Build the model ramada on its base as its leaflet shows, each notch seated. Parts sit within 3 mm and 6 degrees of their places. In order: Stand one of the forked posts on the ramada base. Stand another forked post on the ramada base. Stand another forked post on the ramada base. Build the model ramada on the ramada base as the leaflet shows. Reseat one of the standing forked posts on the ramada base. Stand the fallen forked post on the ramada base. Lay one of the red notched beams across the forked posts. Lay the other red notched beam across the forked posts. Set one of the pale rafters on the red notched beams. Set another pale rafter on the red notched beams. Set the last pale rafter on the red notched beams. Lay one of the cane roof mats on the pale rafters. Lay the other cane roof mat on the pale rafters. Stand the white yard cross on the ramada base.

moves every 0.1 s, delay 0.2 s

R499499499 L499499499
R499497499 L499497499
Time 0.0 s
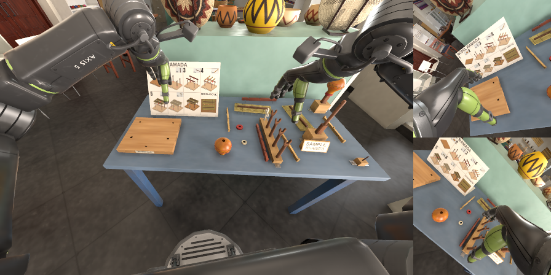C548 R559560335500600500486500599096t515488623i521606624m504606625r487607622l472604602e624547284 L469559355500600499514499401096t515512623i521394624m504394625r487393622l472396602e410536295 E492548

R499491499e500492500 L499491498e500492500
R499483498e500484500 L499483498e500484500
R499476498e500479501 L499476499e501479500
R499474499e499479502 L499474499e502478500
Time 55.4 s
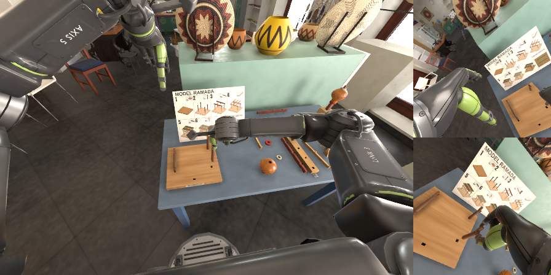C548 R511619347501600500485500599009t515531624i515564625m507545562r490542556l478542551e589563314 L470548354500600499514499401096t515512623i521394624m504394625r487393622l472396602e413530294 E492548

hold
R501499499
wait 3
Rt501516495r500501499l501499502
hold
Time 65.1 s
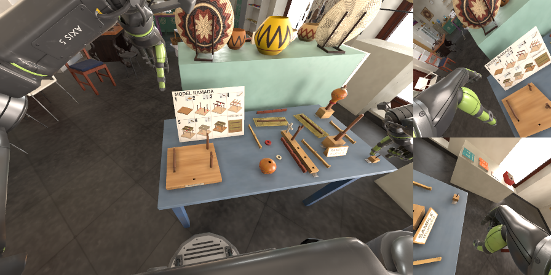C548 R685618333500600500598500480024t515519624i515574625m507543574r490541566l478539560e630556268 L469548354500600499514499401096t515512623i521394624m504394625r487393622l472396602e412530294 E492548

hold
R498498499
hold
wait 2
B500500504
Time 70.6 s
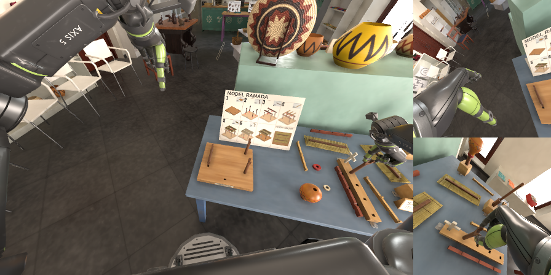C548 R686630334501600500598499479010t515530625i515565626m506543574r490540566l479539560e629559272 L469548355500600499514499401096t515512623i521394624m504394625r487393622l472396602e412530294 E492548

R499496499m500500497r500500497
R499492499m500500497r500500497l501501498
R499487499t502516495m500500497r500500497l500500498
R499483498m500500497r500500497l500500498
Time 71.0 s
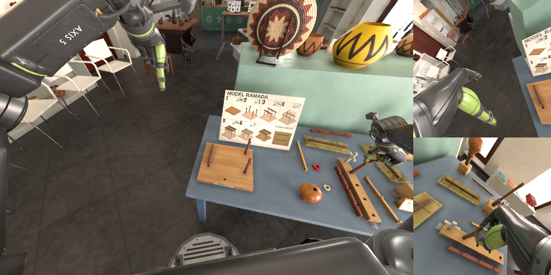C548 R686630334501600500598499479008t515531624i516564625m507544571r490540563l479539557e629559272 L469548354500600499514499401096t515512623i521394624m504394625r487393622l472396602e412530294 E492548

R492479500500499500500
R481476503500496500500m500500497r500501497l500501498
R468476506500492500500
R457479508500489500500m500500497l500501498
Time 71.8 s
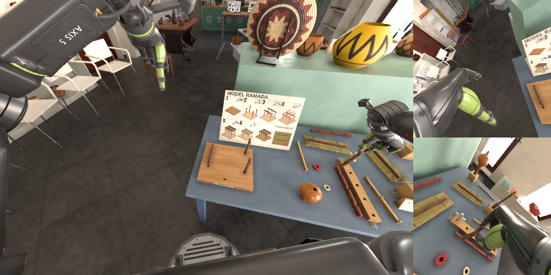C548 R668615338502600500600498495008t515531624i516564625m507544564r491541557l479541552e632555264 L469548355500600499514499401096t515512623i521394624m504394625r487393622l472396602e412530295 E492548

R448487511500486501500r500501499
R448487511500485500500
R448487511500485500500
R448486511500486501500
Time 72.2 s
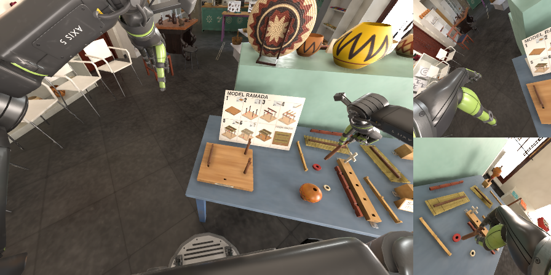C548 R645609344502600500599499517008t515531624i516564625m507545563r490542556l478542551e632554264 L469548355500600499514499401096t515512623i521394624m504394625r487393622l472396602e412530294 E492548

R449487511500486501500
R448487511500486501500e493498521
R448486511500486500500e492497523
R448486511500486500500e489498525
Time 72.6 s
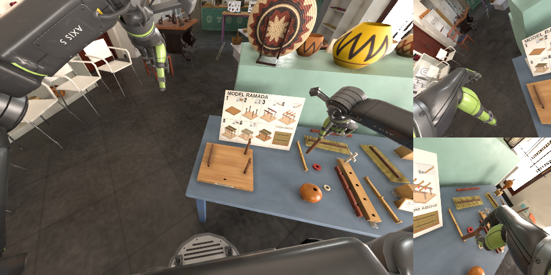C548 R623604349501600500593499538008t515531624i516564625m507545563r490542556l478542551e630555270 L469548355500600499514499401096t515512623i521394624m504394625r487393622l472396602e412530294 E492548

R448487511499486500500e487500527
R448486511499486501500e485499528
R448487511500486501500e484497528
R449487510501486500500
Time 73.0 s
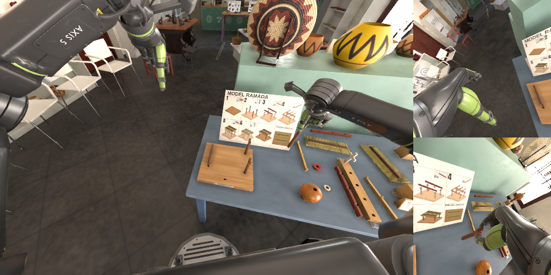C548 R600599355501600500582499557008t515531624i516564625m507545563r490542556l478542551e626554280 L469548354500600499514499401096t515512623i521394624m504394625r487393622l472396602e412530294 E492548

R448487510500485500500
R448486511500486500500
R448486511500486501500
R449487511500486501500
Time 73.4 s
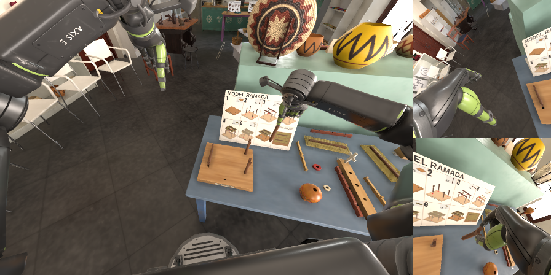C548 R577594360501600500568499574008t515531624i516564625m507545563r490542556l478542551e618553292 L470548354500600499514499401096t515512623i521394624m504394625r487393622l472396602e412530294 E492548

R449487510500486500500
R448486510500486500500
R448488511501486500500
R448492511501486501500
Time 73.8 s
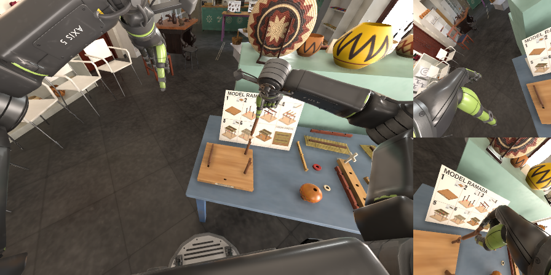C548 R555588365501600500551500586008t515531624i516564625m507545563r490542556l478542551e606551304 L470548354500600499514499401096t515512623i521394624m504394625r487393622l472396602e412530294 E492548

R449499510500486501500
R450507510500486500500
R456520509501489500500
R464534507
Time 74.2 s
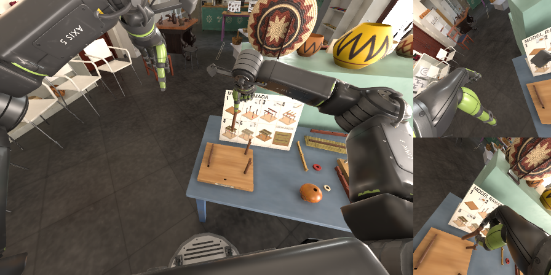C548 R532586371500600500531500595008t515531624i516564625m507545563r490542556l478542551e592549313 L470548354500600499514499401096t515512623i521394624m504394625r487393622l472396602e413530294 E492548

R475544504
R486550502500500501500
R494546500
R498537499
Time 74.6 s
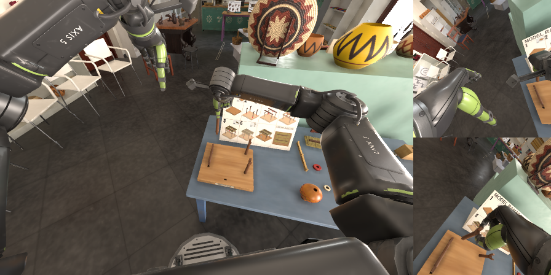C548 R517597374501600500521500598008t515531624i516564625m507545563r490542556l478542551e580555318 L470548354500600499514499401096t515512623i521394624m504394625r487393622l472396602e413530294 E492548

R500525498
R501514498
R500506499
Rt503516495
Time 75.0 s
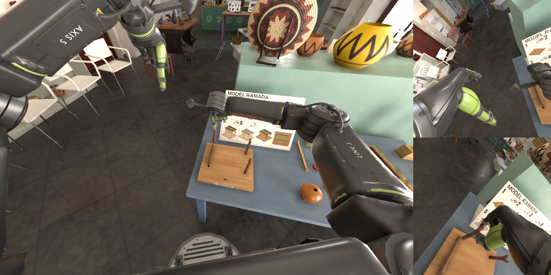C548 R514617375500600500521500598008t515531624i516564625m507545563r490542556l478542551e578563318 L470548354500600499514499401096t515512623i521394624m504394625r487393622l472396602e413530294 E492548

hold
hold
hold
hold
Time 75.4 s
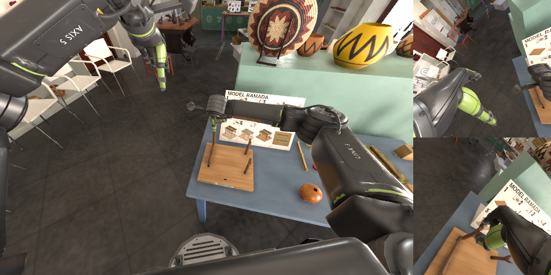C548 R514618375500600500521500598008t516531624i516564625m507545563r490542556l478542551e578564318 L470548354500600499514499401096t515512623i521394624m504394625r487393622l472396602e413530294 E492548

R501499499
R502499499
hold
hold
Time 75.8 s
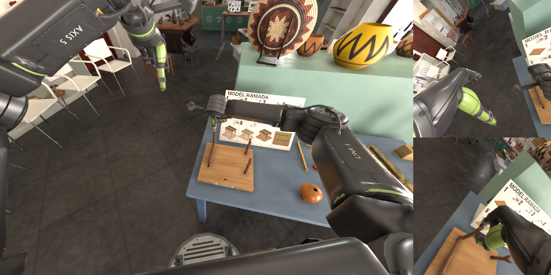C548 R514618375500600500521500598008t516531624i516564625m507545563r490542556l478542551e578564318 L470548354500600499514499401096t515512623i521394624m504394625r487393622l472396602e413530294 E492548

hold
Rt501516495l501499502
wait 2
Rl501499501
hold
Rl501499501
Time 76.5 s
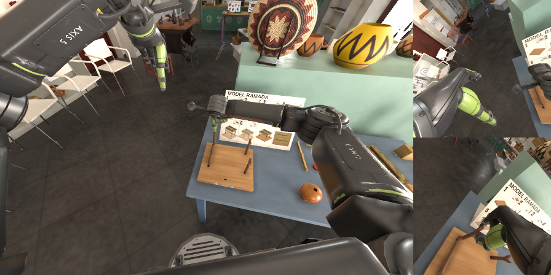C548 R515619375500600500521500598008t516531624i516564625m507545563r490543556l479540553e578564318 L470548354500600499514499401096t515512623i521394624m504394625r487393622l472396602e413530294 E492548

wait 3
R497503497501499500500
R495508495502499499500
R495510495
R496509496
R498509497501500500500
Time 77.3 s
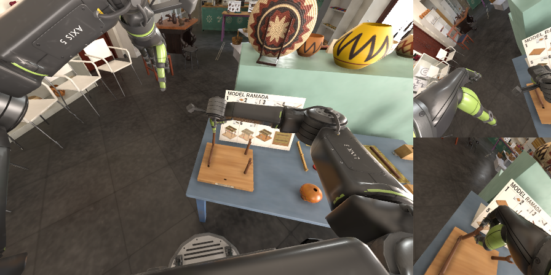C548 R514620374500600501520499598008t516531624i516564625m507545563r490543556l479540553e578565318 L470548354500600499514499401096t515512623i521394624m504394625r487393622l472396602e413530294 E492548

R499509498
R500506499
R500503499
hold
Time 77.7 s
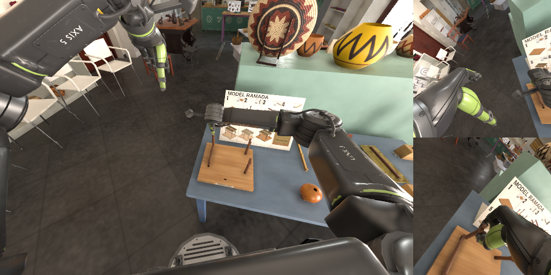C548 R513625373501600502520497598001t516536623i516559624m507545563r490543556l479540553e577567318 L470548354500600499514499401096t515512623i521394624m504394625r487393622l472396602e413530294 E492548

R500499499
hold
hold
R500500498
R499501498
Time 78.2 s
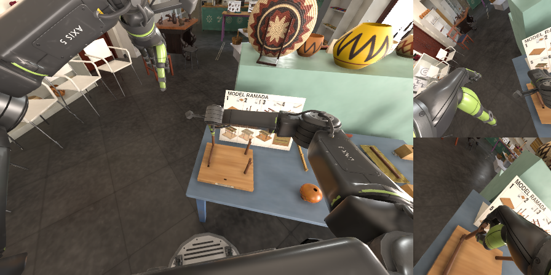C548 R513626374501600502520497598001t516536623i516559624m507545563r490543556l479540553e577568318 L470548354500600499514499401096t515512623i521394624m504394625r487393622l472396602e413530294 E492548

R500503498
R500503499
R500503499
R500502499
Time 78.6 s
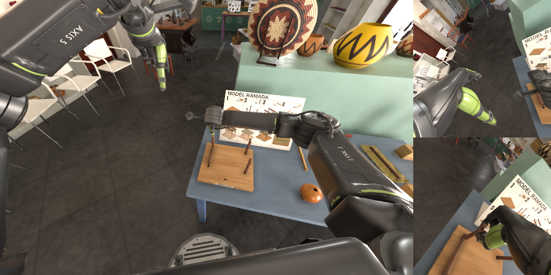C548 R512627373501600502520498598001t516536623i516559624m507545563r490543556l479540553e577568318 L470548354500600499514499401096t515512623i521394624m504394625r487393622l472396602e413530294 E492548

hold
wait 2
R500504499
R500508499
R500509498
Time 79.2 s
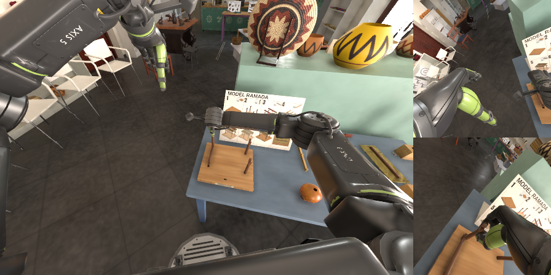C548 R512628373501600503520497598001t516536623i516559624m507545563r490543556l479540553e576569318 L470548354500600499514499401096t515512623i521394624m504394625r487393622l472396602e413530294 E492548

R500504499l500498501
R500501499
hold
hold
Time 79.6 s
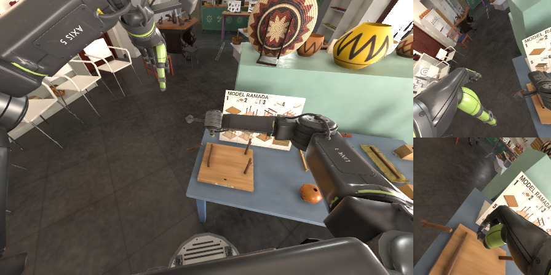C548 R512631373501600502520498598000t517542621i517553622m507545563r490543556l479539553e576570317 L470548354500600499514499401096t515512623i521394624m504394625r487393622l472396602e413530294 E492548

hold
hold
hold
hold
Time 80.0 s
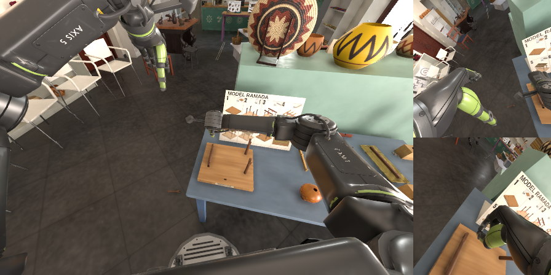C548 R512631373501600502520497598000t517542621i517553622m507545563r490543556l479538554e576570317 L470548354500600499514499401096t515512623i521394624m504394625r487393622l472396602e413530294 E492548

hold
hold
hold
hold
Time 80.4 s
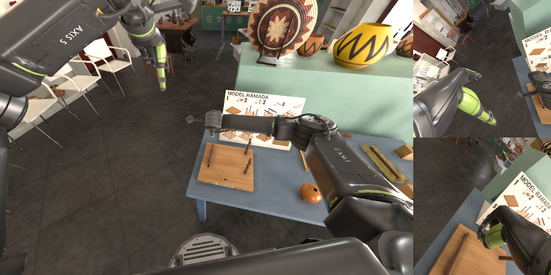C548 R512631373501600502520497598000t517542621i517553622m507545563r490543556l479538554e576570317 L470548354500600499514499401096t515512623i521394624m504394625r487393622l472396602e413530294 E492548

hold
hold
hold
Re497491503
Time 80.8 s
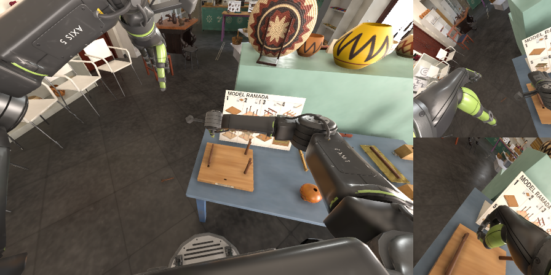C548 R512631373501600502520497598000t517542621i517553622m507545563r490543556l479538554e576570317 L470548354500600499514499401096t515512623i521394624m504394625r487393622l472396602e413530294 E492548

Re496481505
Re495478505
Re493475505
Re493476504
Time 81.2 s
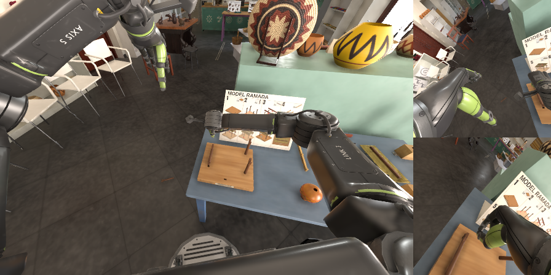C548 R512631373501600502520497598000t517542621i517553622m507545563r490543556l479538554e575566318 L470548354500600499514499401096t515512623i521394624m504394625r487393622l472396602e413530294 E492548

R501499499e493478503
Re494485502
hold
hold
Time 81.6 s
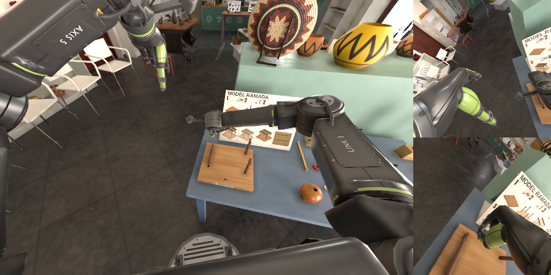C548 R512631373501600502520498598000t517542621i517553622m507545563r490543556l479538554e573556320 L470548354500600499514499401096t515512623i521394624m504394625r487393622l472396602e413530294 E492548

R500500498500504500500t499490503i499508503m500499508r500498507l500502505
R499501496500509500500t499485503i498514503
R498502494500514500500l500501504
R499503494500517500500t499492501
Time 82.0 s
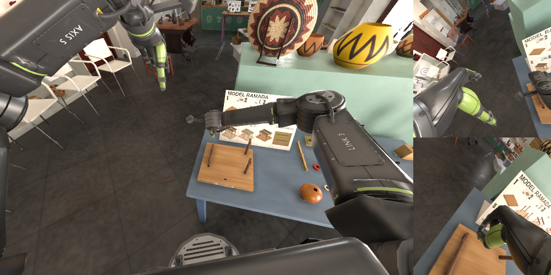C548 R513632373501600502523498597000t516541621i517554623m507544564r490542557l478538555e572554320 L470548354500600499514499401096t515512623i521394624m504394625r487393622l472396602e413530294 E492548

R499503494500518499500m499500502r500500502l501500501
R499503494500518499500r500500502
R499504493499519500500m500500502r500500502
R499504493500519500500m500500502r500500502
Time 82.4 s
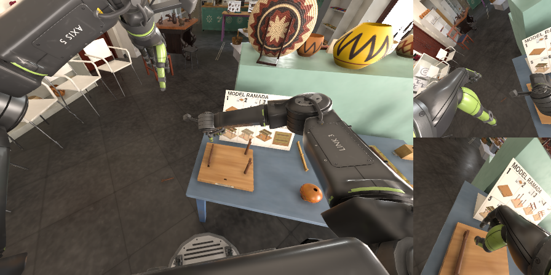C548 R512633371501600502545498589013t515527624i515567625m507543571r490540563l478539559e566557321 L470548354500600499514499401096t515512623i521394624m504394625r487393622l472396602e413530294 E492548

R499503493500519500500m500500502
R499503493500518500500
R499503494500518500500
R499503494500518500500
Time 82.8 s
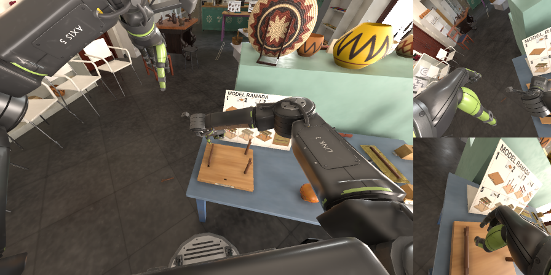C548 R512635368502600501569498573013t515527624i515567625m506543573r490540566l479539559e559560322 L470548354500600499514499401096t515512623i521394624m504394625r487393622l472396602e413530294 E492548

R499504493500518500500
R499504493500518500500
R499503493500519501500
R499503494500519501500
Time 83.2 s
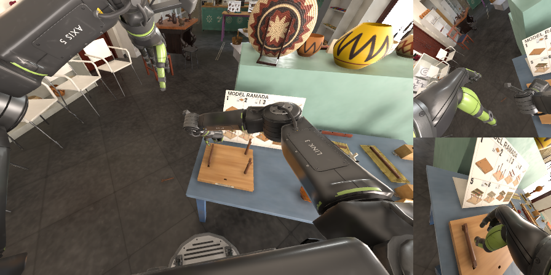C548 R511637366502600501584498554013t515527624i515567625m506543574r490540566l479539559e552564321 L470548354500600499514499401096t515512623i521394624m504394625r487393622l472396602e413530294 E492548

R499503494500518500500
R499504493500518500500
R499504493500518500500
R499503493500518500500
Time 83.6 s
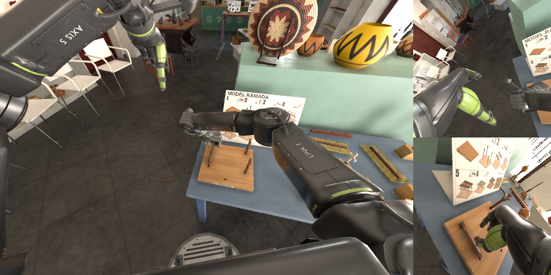C548 R511639364501600500596499527013t515527624i515567625m506543574r490540566l479539559e546567320 L470548354500600499514499401096t515512623i521394624m504394625r487393622l472396602e413530294 E492548

R500503493500519500500
R500503494500518500500
R500503493500514501500
R499503493500510500500
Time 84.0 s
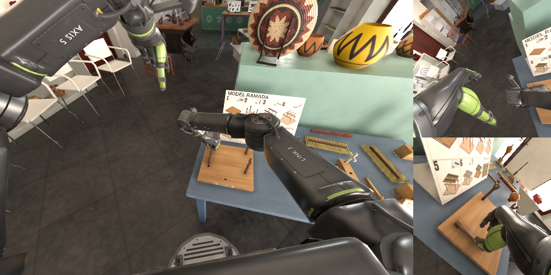C548 R510641361501600500600499496013t515527624i515567625m506543574r490540566l479539559e541571318 L470548354500600499514499401096t515512623i521394624m504394625r487393622l472396602e413530294 E492548

R500503494500505500500
R500504493
hold
hold
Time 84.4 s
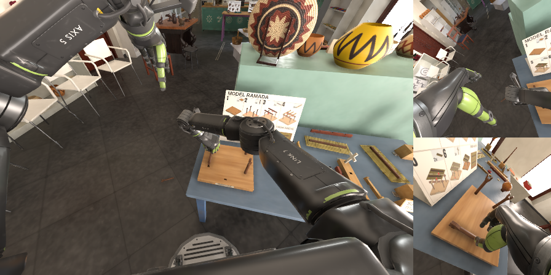C548 R509643359501600500598499480013t515527624i515567625m506543574r490540566l479539559e538573317 L470548354500600499514499401096t515512623i521394624m504394625r487393622l472396602e413530294 E492548

hold
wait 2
R501504499
R501511499500500501500
R501521499501500502500
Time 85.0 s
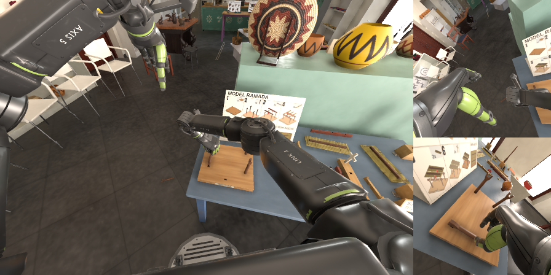C548 R509644358500600500598500480013t515527624i515567625m506543574r490540566l479539559e539573317 L470548354500600499514499401096t515512623i521394624m504394625r487393622l472396602e413530294 E492548

R501526500501500502500
R500521499
R500511499
R501505498
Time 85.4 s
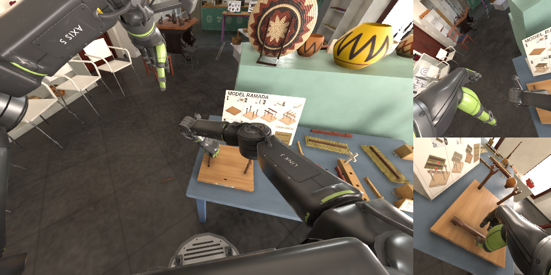C548 R510651358499600500598501480013t515527624i515567625m506543574r490540566l479539559e537578315 L470548354500600499514499401096t515512623i521394624m504394625r487393622l472396602e413530294 E492548

R501502498
hold
R501500499
hold
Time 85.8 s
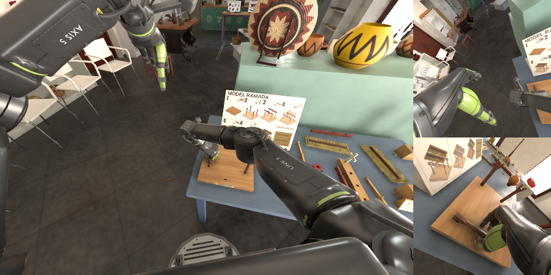C548 R509657358498600500598502480013t515527624i515567625m506543574r490540566l479539559e535580314 L470548354500600499514499401096t515512623i521394624m504394625r487393622l472396602e413530294 E492548

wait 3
Ri499499501
hold
Ri500499501
hold
